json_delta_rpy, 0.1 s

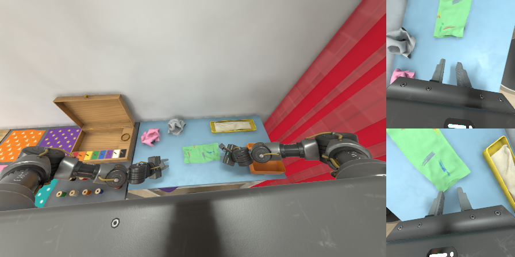R 407 -218 77, 43 19 -88, 85 -42 33, 32. L 377 133 81, 43 -48 -76, -87 -1 -49, 27. Base. Head -5 57. Camera 120 -6 838, 54 -5 -84, -9 -100 0

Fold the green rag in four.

{"right": {"position": {"x": 0.3, "y": -0.6, "z": 1.5}, "rotation": {"roll": 1.2, "pitch": 2.2, "yaw": -2.6}}, "left": {"position": {"x": 0.4, "y": 7.9, "z": 1.9}, "rotation": {"roll": -0.3, "pitch": 1.2, "yaw": -0.6}, "grip": 0.27}}
